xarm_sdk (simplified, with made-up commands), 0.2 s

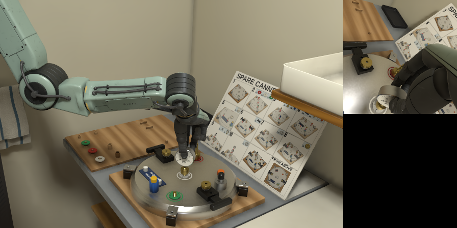R 208 -517 144, 0 0 -100, 98 -22 0, 15, tips 19 38 148, 30 71 151, 8 74 149, -13 52 68. Base. Camera -764 -607 696, 90 13 -41, 15 -99 3
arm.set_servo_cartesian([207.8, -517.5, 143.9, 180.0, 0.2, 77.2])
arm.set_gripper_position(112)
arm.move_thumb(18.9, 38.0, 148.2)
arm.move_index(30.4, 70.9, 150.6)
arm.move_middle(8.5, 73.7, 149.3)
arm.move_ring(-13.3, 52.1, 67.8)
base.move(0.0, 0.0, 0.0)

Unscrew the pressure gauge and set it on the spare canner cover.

arm.set_servo_cartesian([207.8, -517.6, 145.8, 180.0, 0.2, 77.1])
arm.set_gripper_position(4)
arm.move_thumb(21.5, 52.0, 144.2)
arm.move_index(28.8, 60.9, 147.3)
arm.move_middle(7.4, 68.1, 146.7)
arm.move_ring(-13.3, 52.1, 67.9)
base.move(0.1, 0.0, 0.0)
